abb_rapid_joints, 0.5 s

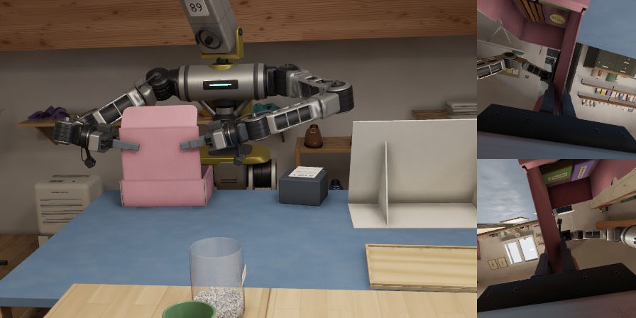R joints 44 52 -34 82 -43 81 -76, 470 -198 182, -3 98 -21, -100 -3 1, 16. L joints 85 36 -98 94 -11 30 -90, 468 -56 182, 1 -98 -21, 100 2 -1, 9. Torso joints 372. Base. Camera 2049 282 537, -96 -12 -24, -11 99 -4
T_ROB_R: MoveAbsJ [43.9,52.0,-33.8,81.8,-43.3,81.3,-76.1], vmax, fine, tool0;
T_ROB_R: g_MoveTo 15.6;
T_ROB_L: MoveAbsJ [84.7,35.5,-97.8,93.6,-10.7,29.7,-90.0], vmax, fine, tool0;
T_ROB_L: g_MoveTo 9.0;
Set_torso [372.4];
Set_base [0.0,0.0,0.0];

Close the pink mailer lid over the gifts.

T_ROB_R: MoveAbsJ [44.8,51.0,-34.2,80.3,-43.7,81.8,-76.3], vmax, fine, tool0;
T_ROB_R: g_MoveTo 0.0;
T_ROB_L: MoveAbsJ [84.9,35.3,-98.1,94.1,-10.9,27.9,-89.7], vmax, fine, tool0;
T_ROB_L: g_MoveTo 0.0;
